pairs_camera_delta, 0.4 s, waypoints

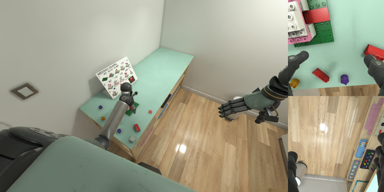R 447 93 448, 0 66 75, -94 -26 22, 126, tips 0 -75 145, 23 74 147, 0 74 147, -23 74 147. L -117 100 803, -1 64 76, 70 55 -46, 92, tips 0 57 145, 23 -101 131, 0 -53 146, -23 -103 129. Base. Head 20 49. Camera 799, 0 -66 -75

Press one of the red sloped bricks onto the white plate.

R: position x=+0 y=+0 z=+0 index index_x=+0 index_y=+0 index_z=+0 middle middle_x=+0 middle_y=+0 middle_z=+0 ring ring_x=+0 ring_y=+0 ring_z=+0 | L: position x=+52 y=+146 z=-22 rotation rx=-1.5 ry=+11.4 rz=+12.5 grip=-2 thumb thumb_x=+0 thumb_y=-2 thumb_z=+0 index index_x=+0 index_y=-2 index_z=-2 middle middle_x=+0 middle_y=-1 middle_z=+0 ring ring_x=+0 ring_y=+1 ring_z=+1 | base forward=+0 left=+0 turn_left=+0.0
